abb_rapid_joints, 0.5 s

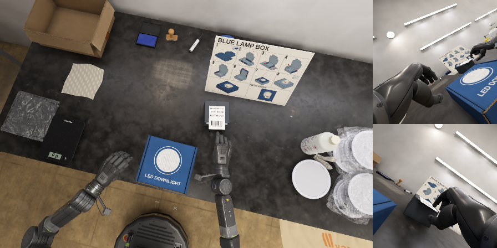R joints 54 28 -40 70 -17 -12 62, 773 -210 79, 80 16 -59, 58 11 81, 13, tips 15 27 124, 16 66 126, 6 44 74, -10 40 66, -22 39 60. L joints 32 44 -26 120 23 -32 32, 566 150 133, 67 -37 -64, -59 26 -76, 39, tips 15 -20 124, 21 -74 125, 4 -74 125, -12 -75 121, -27 -76 109. Torso joints 204. Base. Camera 564 -107 1113, 22 5 -97, 23 -97 0
T_ROB_R: MoveAbsJ [54.3,28.1,-39.9,70.0,-16.5,-12.5,62.0], vmax, fine, tool0;
T_ROB_R: g_MoveTo 13.0;
T_ROB_R: Set_thumb [15.2,27.0,124.3];
T_ROB_R: Set_index [15.6,66.3,125.5];
T_ROB_R: Set_middle [6.1,43.7,74.2];
T_ROB_R: Set_ring [-10.0,40.0,66.3];
T_ROB_R: Set_little [-21.7,39.1,60.1];
T_ROB_L: MoveAbsJ [32.2,43.9,-26.4,120.4,23.2,-31.6,31.6], vmax, fine, tool0;
T_ROB_L: g_MoveTo 39.4;
T_ROB_L: Set_thumb [15.0,-19.6,124.5];
T_ROB_L: Set_index [20.8,-74.0,125.1];
T_ROB_L: Set_middle [4.0,-74.0,124.9];
T_ROB_L: Set_ring [-12.5,-74.9,121.2];
T_ROB_L: Set_little [-27.5,-76.4,109.2];
Set_torso [204.3];
Set_base [0.0,0.0,0.0];

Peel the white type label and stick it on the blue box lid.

T_ROB_R: MoveAbsJ [56.1,25.7,-39.7,65.5,-17.3,-10.6,61.4], vmax, fine, tool0;
T_ROB_R: g_MoveTo 13.4;
T_ROB_R: Set_thumb [15.2,26.8,124.3];
T_ROB_R: Set_index [15.4,66.7,125.6];
T_ROB_R: Set_middle [6.1,43.6,74.0];
T_ROB_R: Set_ring [-10.0,40.0,66.4];
T_ROB_R: Set_little [-21.5,39.1,60.2];
T_ROB_L: MoveAbsJ [32.2,44.0,-26.4,120.3,23.3,-31.5,31.6], vmax, fine, tool0;
T_ROB_L: Set_thumb [14.8,-19.2,124.2];
T_ROB_L: Set_index [20.5,-74.6,125.1];
T_ROB_L: Set_middle [4.1,-74.0,124.9];
T_ROB_L: Set_ring [-12.4,-75.0,121.2];
T_ROB_L: Set_little [-27.4,-76.6,109.2];
